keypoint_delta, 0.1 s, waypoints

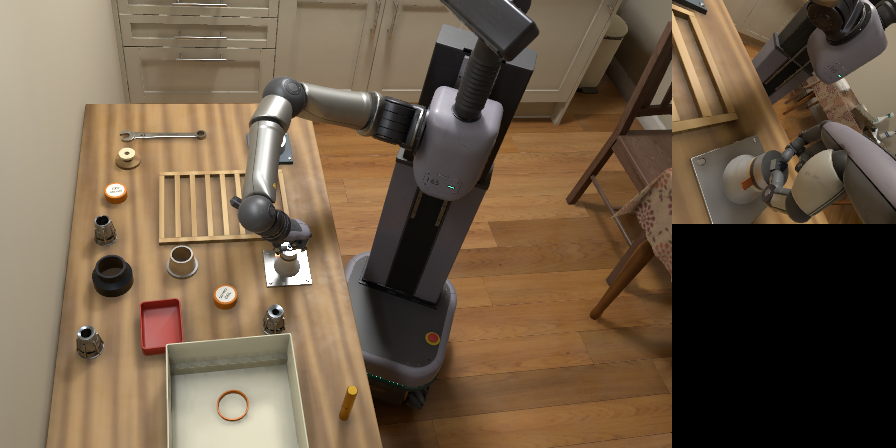R 48 1093 863, -1 100 0, 85 1 53, 6, tips 14 25 90, 15 51 92, 5 37 54, -8 35 48. Base. Camera 1164, 10 75 65, 99 -13 0

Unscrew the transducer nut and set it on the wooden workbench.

R499500501516500495487500504t500504498i501493497m500501499r500500500 B500499500
